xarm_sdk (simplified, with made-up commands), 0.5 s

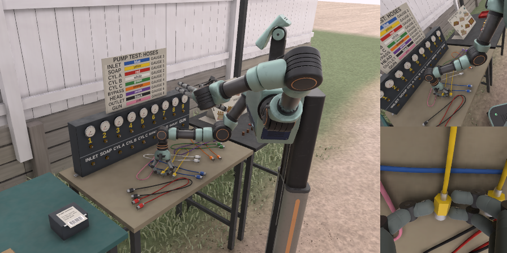R 535 -176 2, -3 20 -98, -98 19 7, 18, tips 0 -20 129, 12 17 131, -12 13 130. L 352 100 553, 4 -94 -34, -91 11 -40, 126, tips 0 102 126, 12 -103 129, -12 -103 129. Base. Camera 389 1317 981, 0 -91 -42, -100 -2 3
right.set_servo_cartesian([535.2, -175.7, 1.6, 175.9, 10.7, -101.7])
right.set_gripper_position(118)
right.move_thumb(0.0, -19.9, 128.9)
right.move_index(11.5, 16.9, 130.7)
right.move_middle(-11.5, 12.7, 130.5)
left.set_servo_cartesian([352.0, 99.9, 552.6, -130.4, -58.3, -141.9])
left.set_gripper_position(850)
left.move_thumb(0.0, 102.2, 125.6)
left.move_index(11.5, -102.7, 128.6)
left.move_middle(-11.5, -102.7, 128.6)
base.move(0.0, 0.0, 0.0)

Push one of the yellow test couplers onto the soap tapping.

right.set_servo_cartesian([535.1, -175.7, 1.5, 175.9, 10.7, -101.7])
right.set_gripper_position(4)
right.move_thumb(0.0, -5.7, 122.6)
right.move_index(11.5, 4.0, 125.4)
right.move_middle(-11.5, 2.1, 124.9)
left.set_servo_cartesian([352.1, 99.9, 552.5, -130.5, -58.4, -141.8])
left.move_thumb(0.0, 101.9, 125.3)
left.move_index(11.5, -102.6, 128.4)
left.move_middle(-11.5, -102.6, 128.4)
base.move(0.1, 0.1, 0.0)
